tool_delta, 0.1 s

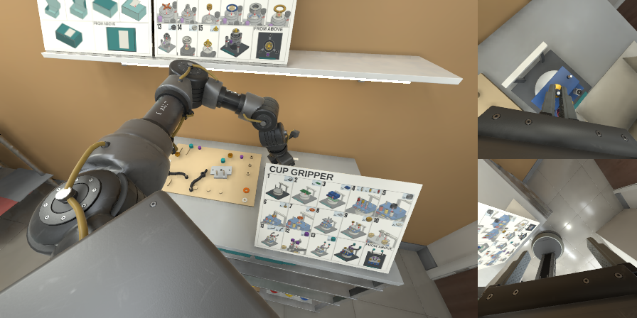R 538 268 66, 0 100 0, 72 0 -69, 110. L 193 528 491, 41 90 14, 35 -1 -94, 9. Base. Head 44 44. Camera 644, 0 70 72, 100 0 0

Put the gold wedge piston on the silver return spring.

R500500500 L502500497500500500491 B500500500
